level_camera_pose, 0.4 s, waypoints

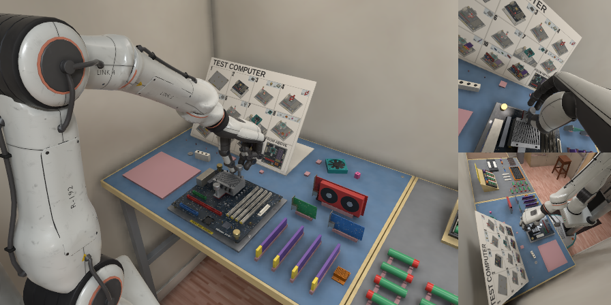R 6 591 813, 0 100 0, 80 0 60, 19, tips 21 46 177, 34 86 178, 9 87 178, -14 58 92, -30 55 84. Base. Camera 667, -2 56 83, 100 4 0
R502648453500600500580500560019t500500500i500500500m500500500r500500500l500500500 B500500500

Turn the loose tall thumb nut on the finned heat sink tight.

R502648453499600500585500553000t501506499i500494500m500494500r500499502
